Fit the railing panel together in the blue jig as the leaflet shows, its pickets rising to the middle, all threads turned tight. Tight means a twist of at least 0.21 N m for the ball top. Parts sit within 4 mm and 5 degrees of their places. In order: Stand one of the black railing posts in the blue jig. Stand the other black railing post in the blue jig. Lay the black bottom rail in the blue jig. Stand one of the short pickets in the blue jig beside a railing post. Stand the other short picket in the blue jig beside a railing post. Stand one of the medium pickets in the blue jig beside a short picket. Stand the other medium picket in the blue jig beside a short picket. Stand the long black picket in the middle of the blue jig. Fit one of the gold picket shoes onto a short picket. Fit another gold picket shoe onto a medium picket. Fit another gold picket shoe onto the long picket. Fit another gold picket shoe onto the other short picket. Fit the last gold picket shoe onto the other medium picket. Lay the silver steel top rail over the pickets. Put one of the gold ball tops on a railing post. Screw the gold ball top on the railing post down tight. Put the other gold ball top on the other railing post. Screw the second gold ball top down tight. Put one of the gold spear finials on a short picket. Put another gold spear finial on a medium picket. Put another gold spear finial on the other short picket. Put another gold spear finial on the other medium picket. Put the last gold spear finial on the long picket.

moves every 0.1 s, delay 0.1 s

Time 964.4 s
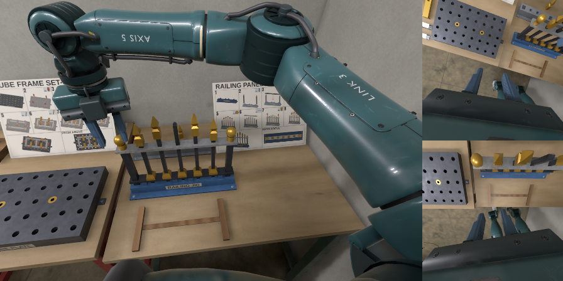C542 R450575328501600501593499536034e525524323 L410563288494594534598500518043e373521206 E479542

B493473579
B493472581
B493472583
B493472582
B493472582
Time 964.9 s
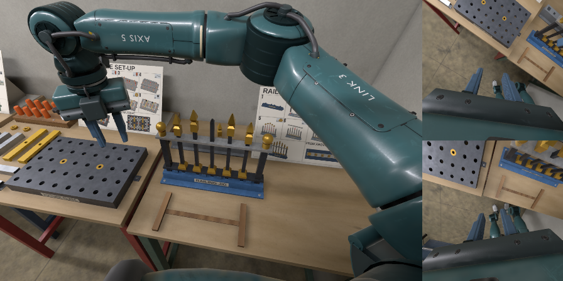C542 R450575328501600501593499536034e524524323 L409563288494594534598500518043e373521206 E479542

B493473581
B493474578
B493475575
B493476571
B494478565
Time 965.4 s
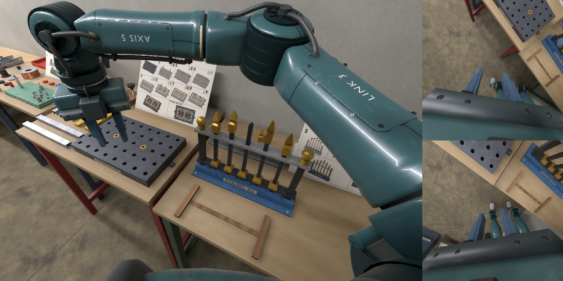C542 R450575328501600501593499536034e524524323 L410563288494594534598500518043e373521206 E479542

B495480559
B495482552
B495485545
B496488536
R500500500 B497491529
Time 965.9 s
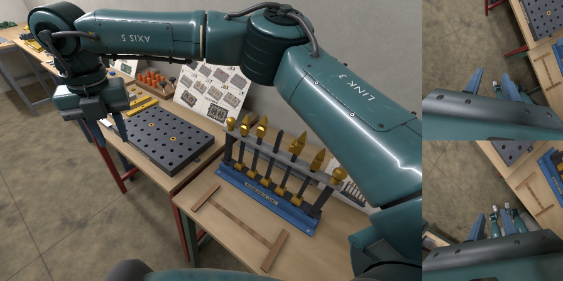C542 R450575328501600501593499536034e524524323 L409563288494594534598500518043e373521206 E479542

B498493520
B499496511
hold
hold
hold
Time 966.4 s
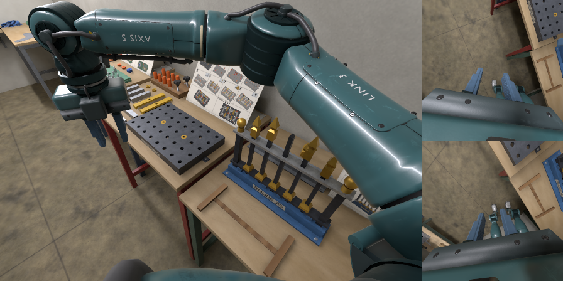C542 R450575328501600501593499536034e524524323 L409563288494594534598500518043e373521206 E479542

hold
hold
R500502500 L500502500
R500508500e500508500 L500508500e500508500
R500516500e500517500 L500516500e500517500
R500523500e500522500 L500523500e500522500
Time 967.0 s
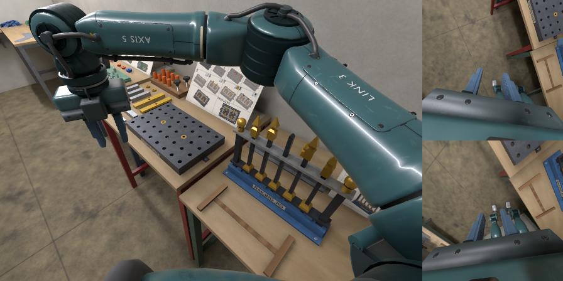C542 R450576328501600502593499536034e525524323 L410564288494594534598500518043e373521206 E479542

R500526500e500523500 L500526500e500523500
R500525500e500524500 L500525500e500523500
R500521500e500522500 L500521500e500522500
R500514500e500517499 L500513500e500518500
L500505500
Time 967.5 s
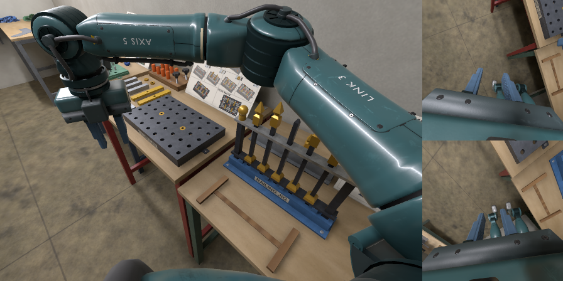C542 R450577328501600501593499536034e525524323 L410564288494594534598500518043e373522206 E479542

hold
L500500500
hold
hold
R500499500 L500499500
